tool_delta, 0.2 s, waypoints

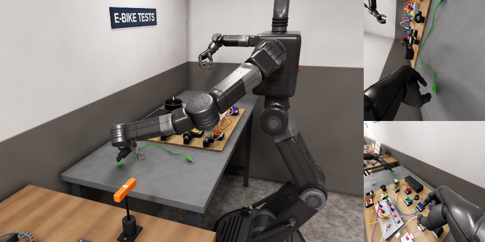R 148 307 1767, 8 82 -57, -99 0 -15, 12, tips 15 28 124, 15 66 125, 6 43 74, -10 40 66, -21 39 59. L -266 553 1046, -51 81 29, -46 3 -89, 10, tips 15 -29 124, 15 -64 125, 6 -44 74, -10 -40 66, -22 -39 59. Base. Camera 1421, -1 35 94, 100 2 0

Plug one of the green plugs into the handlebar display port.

R500500500t500500500i500500500m500500500r500500499l501500500 L506502509502497503499t500500500i500500500m500500500r500500500l500500500 B500500500
